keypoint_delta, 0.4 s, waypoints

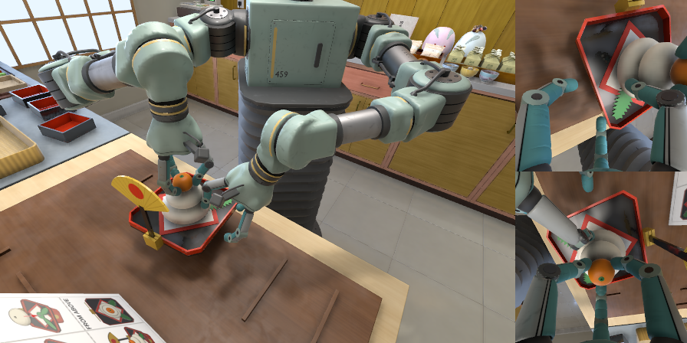R -135 350 390, 0 100 0, -98 0 -21, 33, tips 0 -24 145, 21 12 146, -22 13 146. L -46 415 360, -46 88 10, -86 -47 20, 79, tips 0 48 147, 41 -23 147, -42 -24 147. Base. Camera 515, 3 63 78, 100 -5 0

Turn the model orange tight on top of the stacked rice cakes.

R501502501484500495512500501t500531482i460478468m539478469 L498512502504502499496498501t500499500i500500500m500500500 B500501500
